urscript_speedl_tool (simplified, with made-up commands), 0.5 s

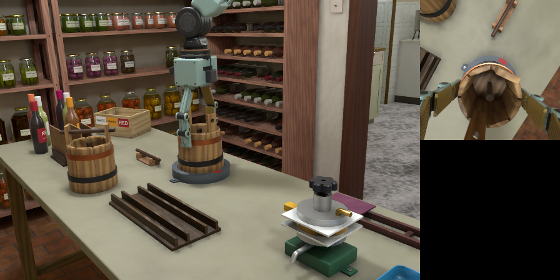R -46 341 1207, 0 100 1, 49 0 87, 136. Base. Camera 1243, -1 28 96, 100 4 0

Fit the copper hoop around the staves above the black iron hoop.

speedl(in_tool([-0.001, 0.000, -0.006, 0.00, -0.01, -0.44]), a=5)
rq_move(75)
set_base([0.000, 0.000, 0.000])
